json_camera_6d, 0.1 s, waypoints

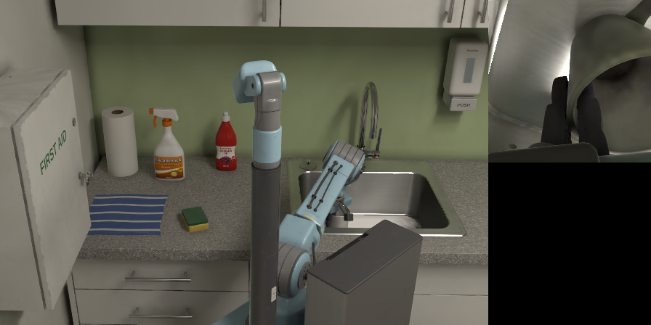R 293 204 2108, -8 84 54, 77 -29 57, 6. Base. Camera 1957, 0 -89 -45
{"arm": {"position": [0.293, 0.204, 2.108], "rotation": [-0.634, -0.458, 0.623, 0.769, -0.289, 0.570], "gripper": 0.006}, "base": [0.000, 0.000, 0.000]}

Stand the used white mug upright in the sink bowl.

{"arm": {"position": [0.293, 0.216, 2.115], "rotation": [-0.633, -0.457, 0.624, 0.769, -0.284, 0.572], "gripper": 0.000}, "base": [0.000, 0.000, 0.000]}
